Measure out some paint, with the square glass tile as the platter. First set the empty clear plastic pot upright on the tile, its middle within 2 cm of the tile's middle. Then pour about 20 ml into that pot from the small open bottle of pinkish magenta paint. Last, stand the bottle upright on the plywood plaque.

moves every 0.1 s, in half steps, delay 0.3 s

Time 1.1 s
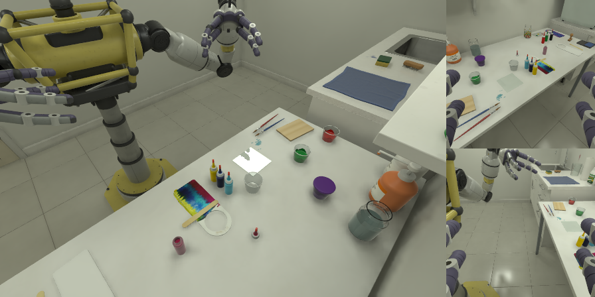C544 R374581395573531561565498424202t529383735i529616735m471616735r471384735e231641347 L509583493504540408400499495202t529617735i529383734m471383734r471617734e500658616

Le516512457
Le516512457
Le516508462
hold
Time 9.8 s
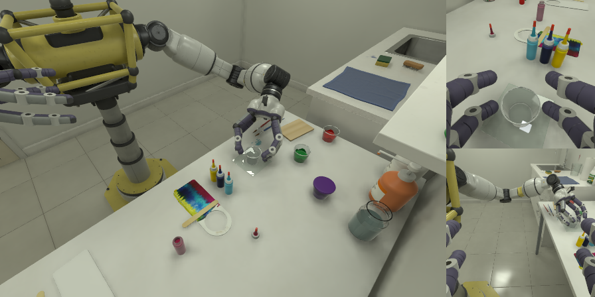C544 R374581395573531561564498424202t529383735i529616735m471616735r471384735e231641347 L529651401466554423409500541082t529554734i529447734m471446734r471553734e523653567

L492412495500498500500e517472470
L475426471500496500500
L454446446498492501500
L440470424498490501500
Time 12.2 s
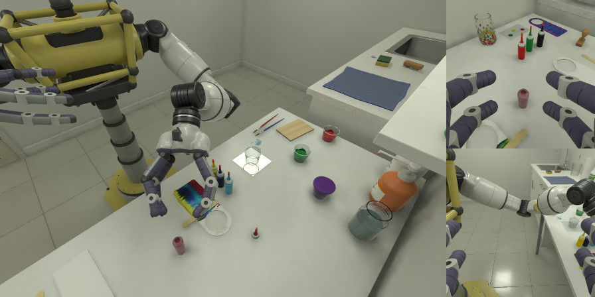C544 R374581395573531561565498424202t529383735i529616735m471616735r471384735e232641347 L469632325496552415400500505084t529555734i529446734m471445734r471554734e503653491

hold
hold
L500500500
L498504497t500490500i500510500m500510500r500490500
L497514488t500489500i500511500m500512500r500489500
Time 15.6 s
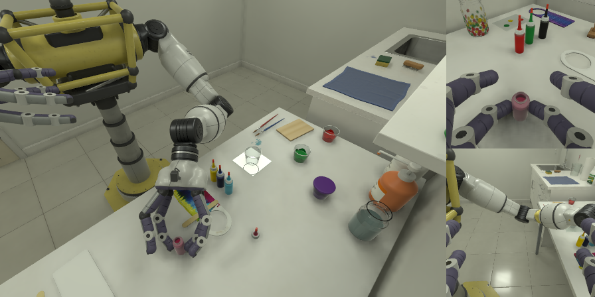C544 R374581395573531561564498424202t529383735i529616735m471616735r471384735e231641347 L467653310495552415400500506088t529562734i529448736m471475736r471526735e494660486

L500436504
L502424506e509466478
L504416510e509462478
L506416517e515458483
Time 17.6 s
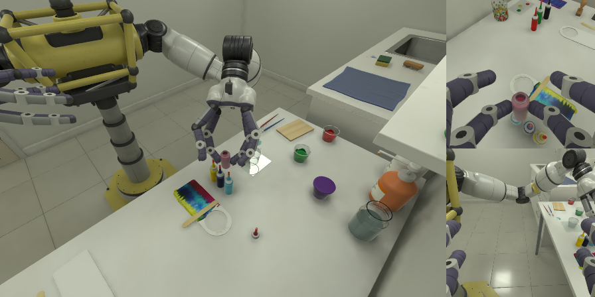C544 R374581395573531561564498423202t529383735i529616735m471616735r471384735e231641348 L503618364486568428402500519091t529562734i529445736m471475736r471526736e524637515

L564504587515506498500
L560506585515506498500
L559512586518506495500
L551524570526506493500
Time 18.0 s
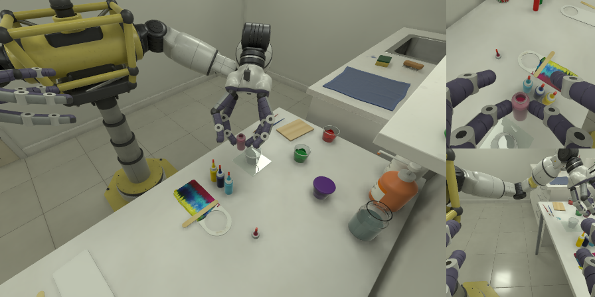C544 R374581395573531561564498423202t529383735i529616735m471616735r471384735e231641348 L518618386484574435403500524091t529562734i529445736m471475736r471526736e531631533

L531540542532504491500
L514554519539502490500e510452468
L505562504540500489500e512436462
L503558498537498488500e510434463
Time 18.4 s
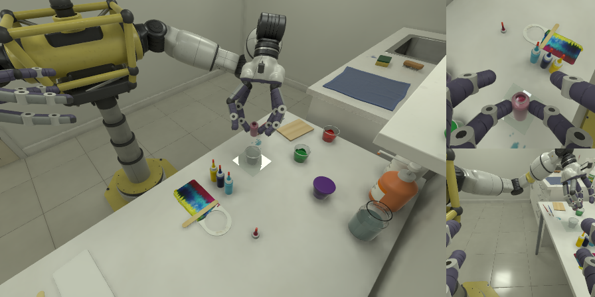C544 R374581395573531561564498424202t529383735i529616735m471616735r471384735e231641347 L528621402484581444404500528091t529562734i529445736m471475736r471526736e534627540

L501550497530498488500e505446464
L500542500525500491500e502460470
L500528500516500495500e501472478
L500516500510500496500e500484488
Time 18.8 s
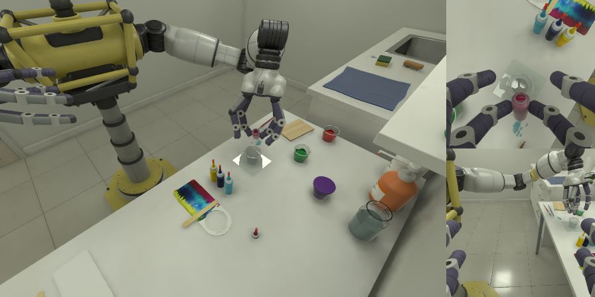C544 R374581395573531561565498424202t529383735i529616735m471616735r471384735e231641347 L530634405490594468404499529091t529562734i529445736m471475736r471526736e536615533

Le501492497
hold
hold
hold
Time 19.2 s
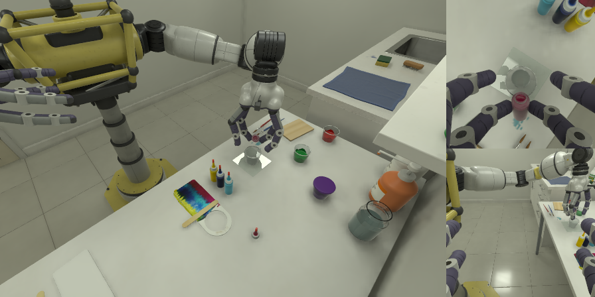C544 R374581395573531561565498424202t529383735i529616735m471616735r471384735e231641347 L531641406494598482404500529091t529562734i529445736m471475736r471526736e536609528

hold
hold
hold
hold
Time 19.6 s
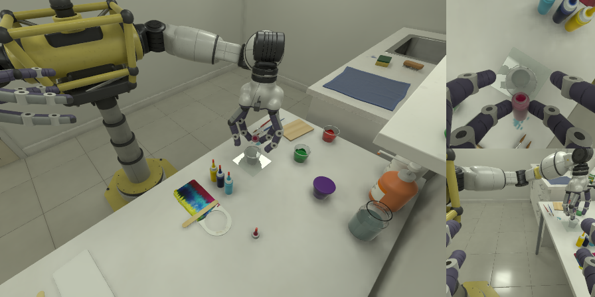C544 R374581395573531561564498424202t529383735i529616735m471616735r471384735e231641347 L531641406495598482404500529091t529562734i529445736m471475736r471526736e536608528

hold
L500506500506500498500
L500510500512500497500e499476479
L498516497520500494500e497462464
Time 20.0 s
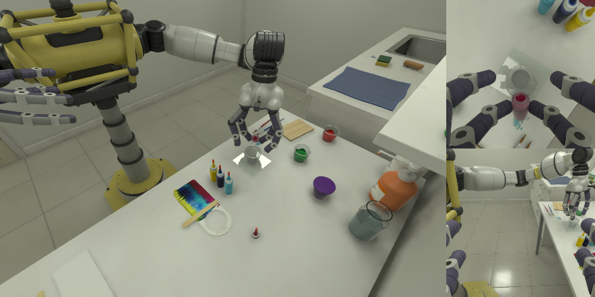C544 R374581395573531561564498424202t529383735i529616735m471616735r471384735e231641347 L531641406494598481404500529091t529562734i529445736m471475736r471526736e536608528

L499516498525500491500e492456446
L498520497531500490500e486450433
L498518494533500489500e481446425
L498512494533500489500e476446421
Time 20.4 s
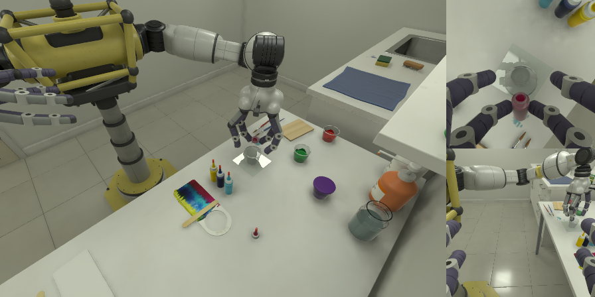C544 R374581395573531561565498424202t529383735i529616735m471616735r471384735e231641347 L531644406497600492404499529091t529562734i529445736m471475736r471526736e535602521

L497510495535500488500e470444419
L497508495535500488500e468432423
L497506492532500487500e461414423
L498504494532502487500e453408421
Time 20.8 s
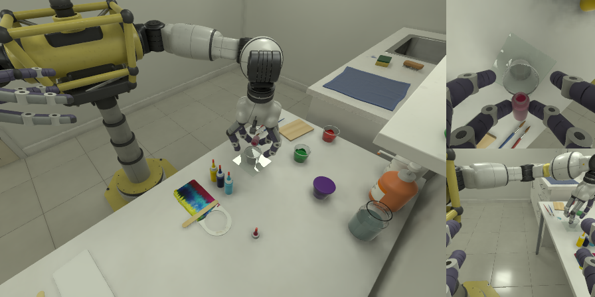C544 R374581395573531561565498424202t529383735i529616735m471616735r471384735e232641347 L531648406503599514404499529091t529562734i529445736m471475736r471526736e532593509

L498500494532502487500e443416417
L498498494529500489500e440432424
L500500496522500491500e445446435
L501502497516502492500e457464454
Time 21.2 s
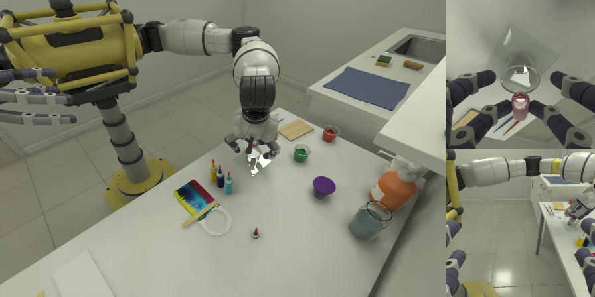C544 R374581395573531561565498424202t529383735i529616735m471616735r471384735e232641347 L531649406512590542404499529091t529562734i529445736m471475736r471526736e520573486

L499500498510502494500e471478469
hold
hold
hold
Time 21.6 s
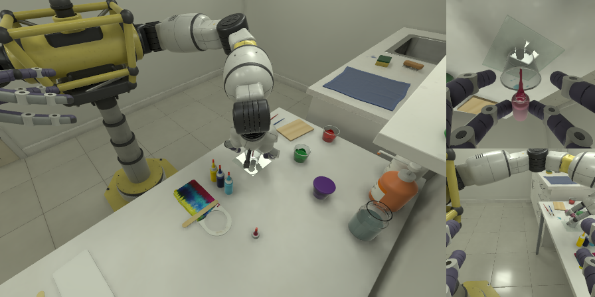C544 R374581395573531561565498424202t529383735i529616735m471616735r471384735e232641347 L531649407516581556404499529091t529562734i529445736m471475736r471526736e511566476

hold
hold
hold
hold
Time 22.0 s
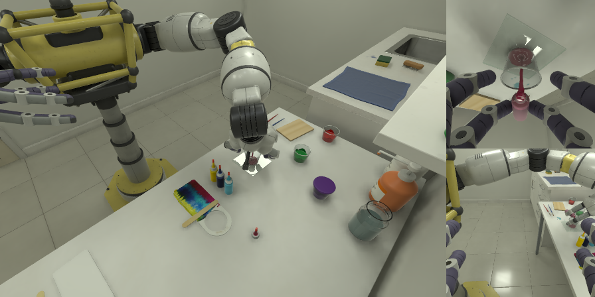C544 R374581395573531561564498424202t529383735i529616735m471616735r471384735e231641347 L531649406517580557404500529091t529562734i529445736m471475736r471526736e509564475

hold
hold
hold
hold
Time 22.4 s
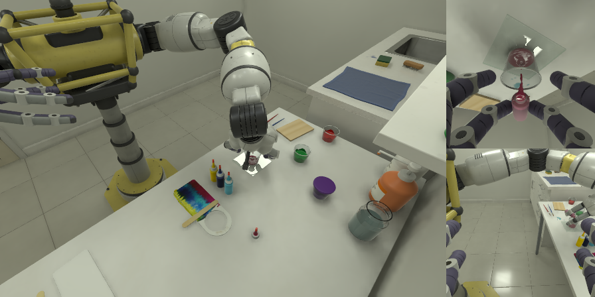C544 R374581395573531561564498424202t529383735i529616735m471616735r471384735e231641347 L531649406517580557404500529091t529562734i529445736m471475736r471526736e509564475

L499500498504500500500e487494487
L499500498508500497500e478492476
L500500496508500497500e474490474
L502500499508500497500e475490475
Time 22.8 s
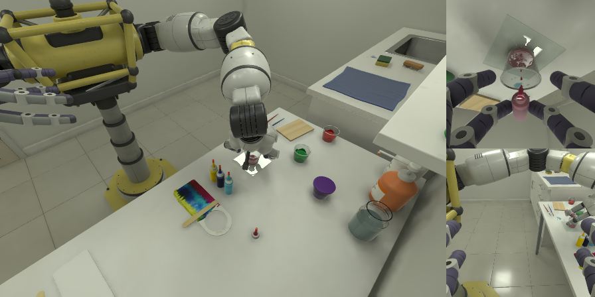C544 R374581395573531561564498424202t529383735i529616735m471616735r471384735e231641347 L531649406517580557404500529091t529562734i529445736m471475736r471526736e509564475

L500500500508500497500e475490475
L499500498507500496500e476490477
Le483490485
hold
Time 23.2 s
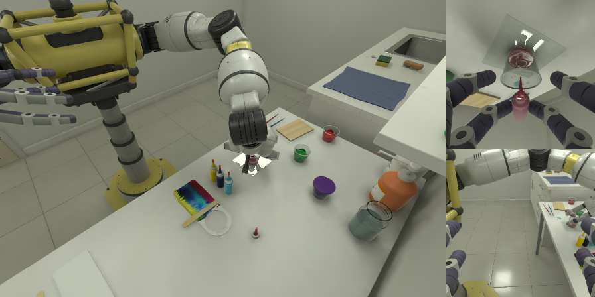C544 R374581395573531561565498424202t529383735i529616735m471616735r471384735e231641347 L531649406518576562404499529091t529562734i529445736m471475736r471526736e504562469

hold
hold
hold
hold
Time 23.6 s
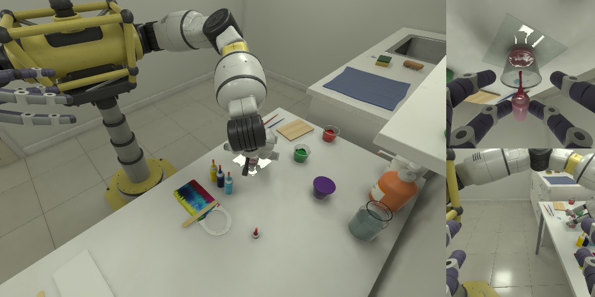C544 R374581395573531561565498424202t529383735i529616735m471616735r471384735e231641347 L531649406519574564404500529091t529562734i529445736m471475736r471526736e501561466

hold
L501500502496500500500
L501498502489500505500
L502496503481500507500
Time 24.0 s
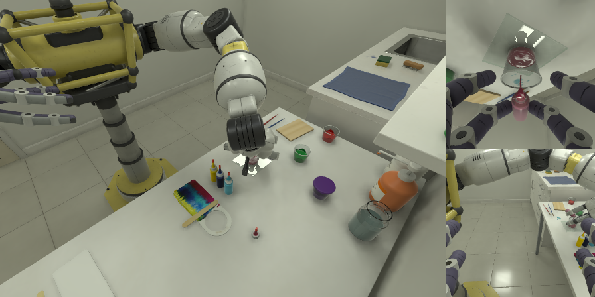C544 R374581395573531561564498424202t529383735i529616735m471616735r471384735e231641347 L531649406519574564404500529091t529562734i529445736m471475736r471526736e501561466

L503496505472498508500
L503496505469498510500
L503494508465498512500
L503496508464500513500
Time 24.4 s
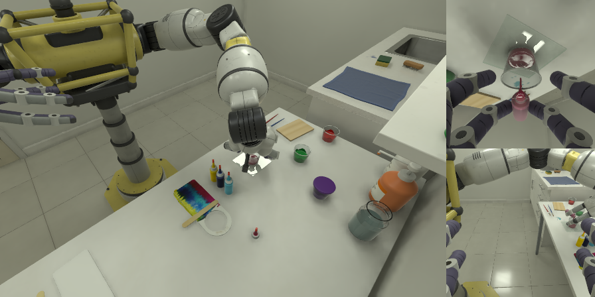C544 R374581395573531561564498424202t529383735i529616735m471616735r471384735e231641348 L531649406518579558404500529091t529562734i529445736m471475736r471526736e505558472

L502494506464500513500
L503492505462498515500
L503490505463498516500
L504488507465498515500
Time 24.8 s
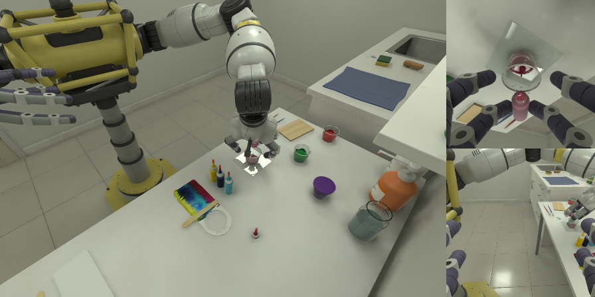C544 R374581395573531561564498423202t529383735i529616735m471616735r471384735e231641348 L531649406512593535405501530091t529562734i529445736m471475736r471526736e520551496

L502486506464500513500
L500480504464500513500
L502476506465500515500
L503476505465500515500
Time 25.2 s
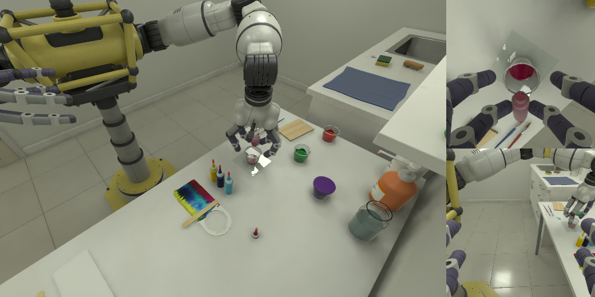C544 R374581395573531561564498423202t529383735i529616735m471616735r471384735e231641348 L531647406505599513404501529091t529562734i529445736m471475736r471526736e528552513

L503476505464500513500e523528604
L503476505464500513500e517528603
L503476505464498513500
L509480511464496513500
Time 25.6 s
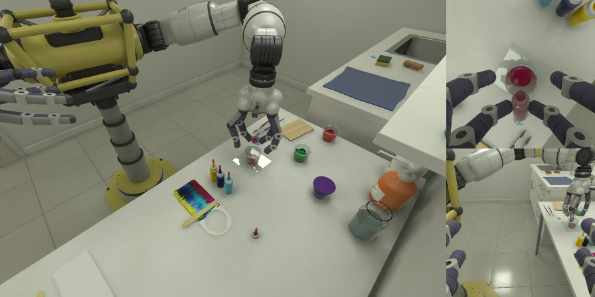C544 R374581395573531561564498423202t529383735i529616735m471616735r471384735e231641348 L531642406497599486404501529091t529562734i529445736m471475736r471526736e535557535

L521482518465494512500
L538486530469486510500
L554492544470478509500
L566496556475474506500
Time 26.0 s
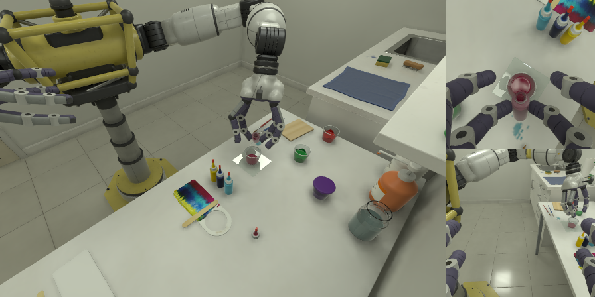C544 R374581395573531561564498423202t529383735i529616735m471616735r471384735e231641348 L531637406490592461404501527091t529562734i529445736m471475736r471526736e538563556

L573498560479470504500
L576500561481468503500
L572500561481470500500
L571502560482470497500
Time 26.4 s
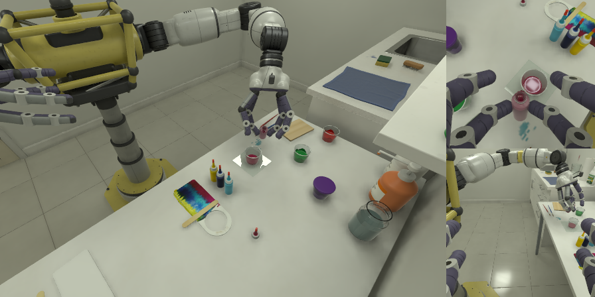C544 R374581395573531561564498423202t529383735i529616735m471616735r471384735e231641348 L542634413493581442401500513091t529562734i529445736m471475736r471526736e537573579

L571502560482468497500
L571500560482468497500
L572500561482468495500
L569500561482468495500
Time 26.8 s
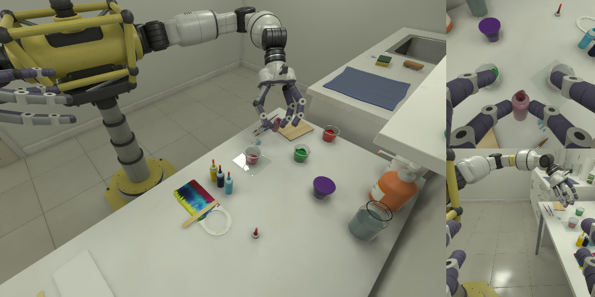C544 R374581395573531561564498423202t529383735i529616735m471616735r471384735e231641348 L560634427510571430401500487091t529562734i529445736m471475736r471526736e530584604

L565502558484470493500
L564510557485470491500e468526551
L559522553485472491500e471526544
L541540535490480495500e479520527
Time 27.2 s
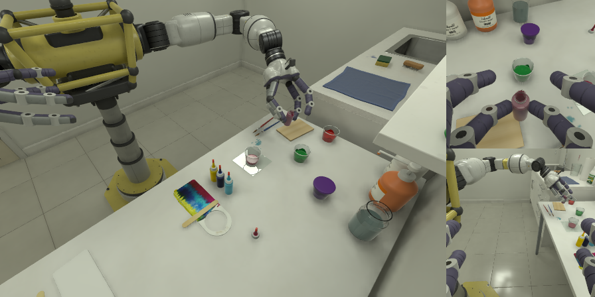C544 R374581395573531561564498424202t529383735i529616735m471616735r471384735e231641347 L575633439526562426406499466091t529562734i529445736m471475736r471526736e525589615

L521554518495490496500
L509558506
L502560503502498499500
L501544502
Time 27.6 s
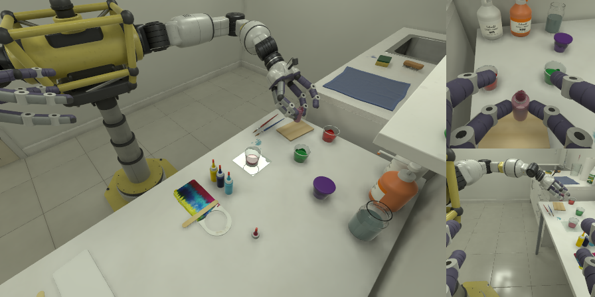C544 R374581395573531561564498424202t529383735i529616735m471616735r471384735e231641347 L587637449543553427414499449091t529562734i529445736m471475736r471526736e519594625

L500528500
L500514500
L499506498
hold
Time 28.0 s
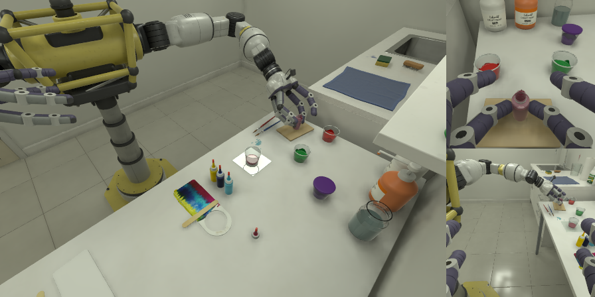C544 R374581395573531561564498424202t529383735i529616735m471616735r471384735e231641347 L589649450545551427415500447091t529562734i529445736m471475736r471526736e519594625

hold
hold
hold
hold
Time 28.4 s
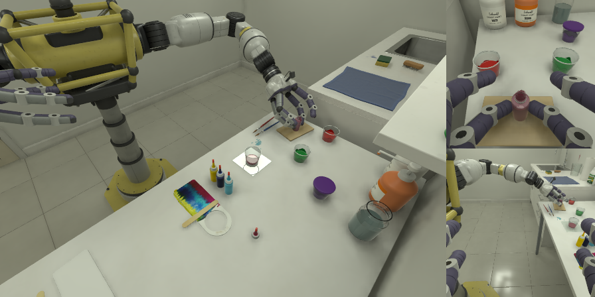C544 R374581395573531561564498424202t529383735i529616735m471616735r471384735e231641347 L588650450545552427415500447091t529562734i529445736m471475736r471525736e519594624

hold
hold
hold
Li500495499m500497499r500503499
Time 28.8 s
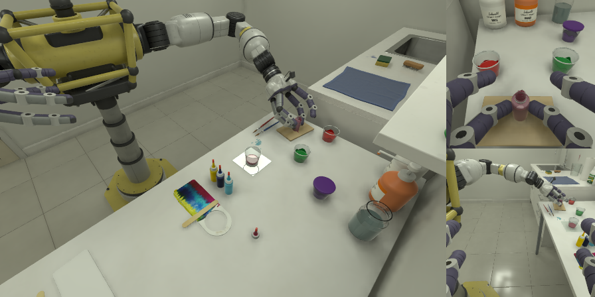C544 R374581395573531561564498424202t529383735i529616735m471616735r471384735e231641347 L588650450545552427415500447091t529562734i529445736m471475736r471525736e519594624

hold
Li500495499m500497499r500503499
Li500494500m500496500r500504500
Li500495500m500496500r500504500
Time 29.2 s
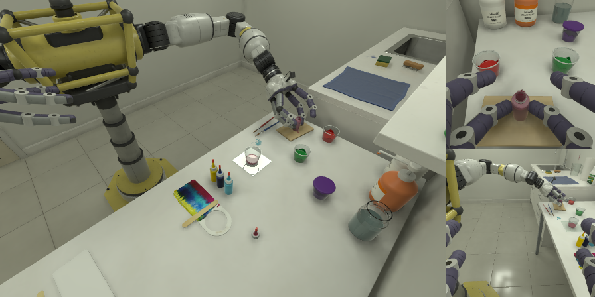C544 R374581395573531561564498424202t529383735i529616735m471616735r471384735e231641347 L588650450545552427415500447092t529562734i529444735m471474735r471526735e519594624

Li500496500m500496500r500504500
Lm500496499r500504499
Lm500496500r500504500
Lm500496500r500504500
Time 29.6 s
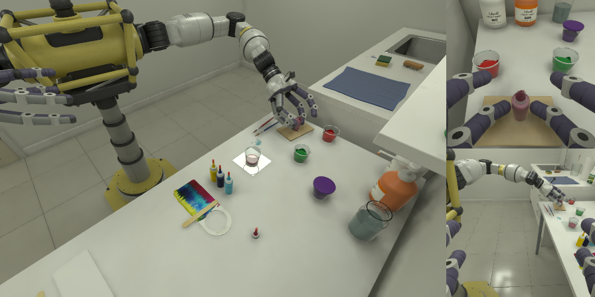C544 R374581395573531561564498424202t529383735i529616735m471616735r471384735e231641347 L588650450545552427415500447099t529562734i529437735m471470735r471530735e519594624

Lm500495500r500505500
Lm500495500r500505500
Lm500495500r500505500
Lm500495500r500505500
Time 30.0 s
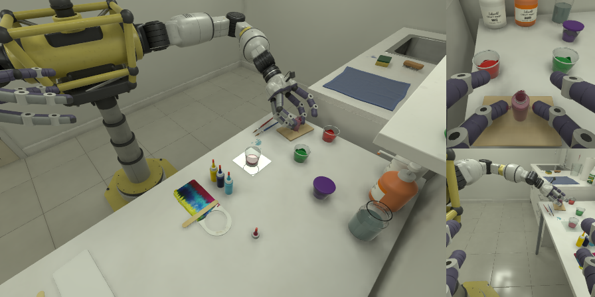C544 R374581395573531561564498424202t529383735i529616735m471616735r471384735e231641347 L588650450545552427415500447101t529562734i529436735m471465734r471535734e519594624

L499498503m500495500r500505500
L495490508m500495500r500505500
L491478515m500495500r500505500
L485466526m500495500r500505500
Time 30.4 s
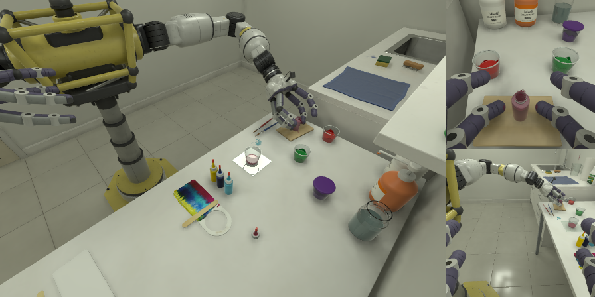C544 R374581395573531561564498424202t529383735i529616735m471616735r471384735e231641347 L588650450545552427415500447101t529562734i529436735m471458734r471542734e519594624

L481454533
L479440534
L480432532e476518529
L482426528e480516524
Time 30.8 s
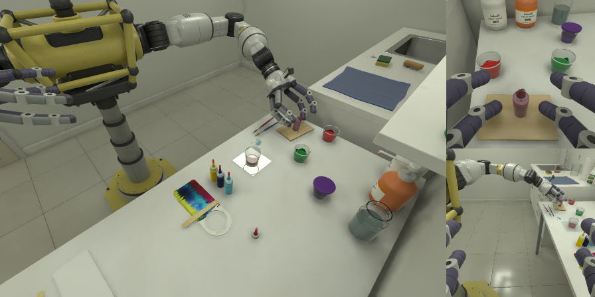C544 R374581395573531561564498424202t529383735i529616735m471616735r471384735e231641347 L586645454545552427415500447101t529562734i529436735m471452735r471548735e515596630

L485424521e489510512
L491428515
L492438510
L495454508
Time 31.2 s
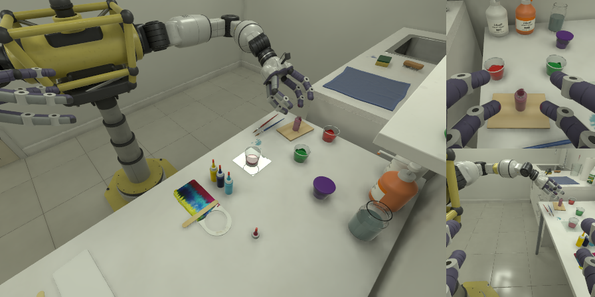C544 R374581395573531561564498424202t529383735i529616735m471616735r471384735e231641347 L582632461545552427415500447101t529562734i529436735m471451735r471549735e511598635

L498470504
L498486501
hold
hold
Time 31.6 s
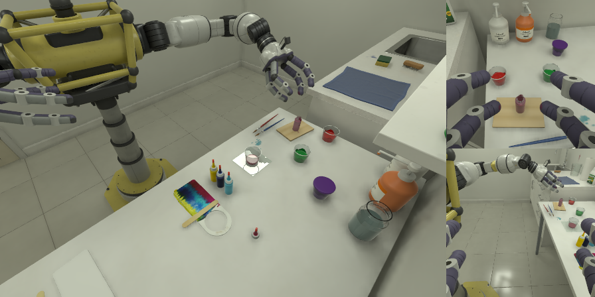C544 R374581395573531561564498424202t529383735i529616735m471616735r471384735e231641347 L580619464545552427415500447101t529562734i529436735m471451735r471549735e510599636

hold
hold
hold
hold
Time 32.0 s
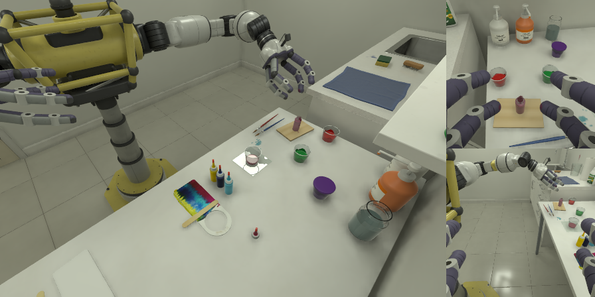C544 R374581395573531561564498424202t529383735i529616735m471616735r471384735e231641347 L580617464545552427415500447101t529562734i529436735m471451735r471549735e510599636

hold
hold
hold
hold
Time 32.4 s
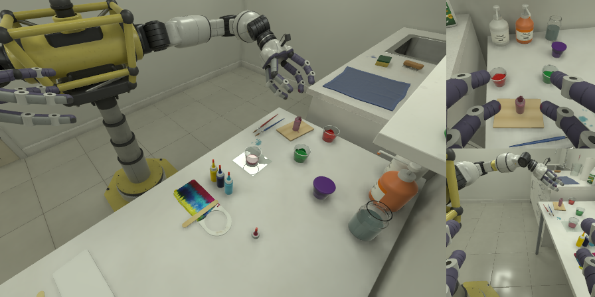C544 R374581395573531561564498424202t529383735i529616735m471616735r471384735e231641347 L580617464545552427415500447101t529562734i529436735m471451735r471549735e510599636

hold
hold
hold
hold
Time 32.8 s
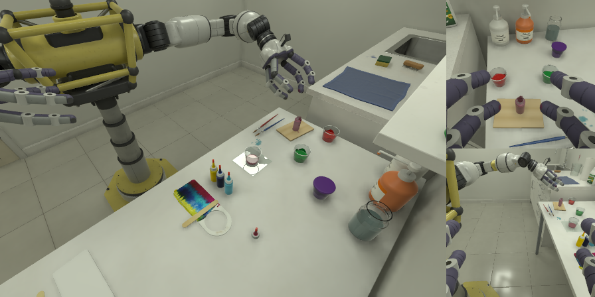C544 R374581395573531561564498424202t529383735i529616735m471616735r471384735e231641347 L580617464545552427415500447101t529562734i529436735m471451735r471549735e510599636

hold
hold
hold
hold
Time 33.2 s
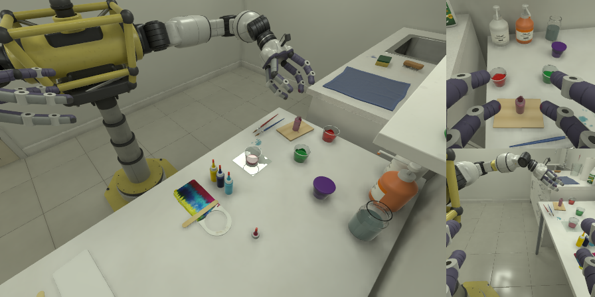C544 R374581395573531561564498424202t529383735i529616735m471616735r471384735e231641347 L580617464545552427415500447101t529562734i529436735m471451735r471549735e510599636

done
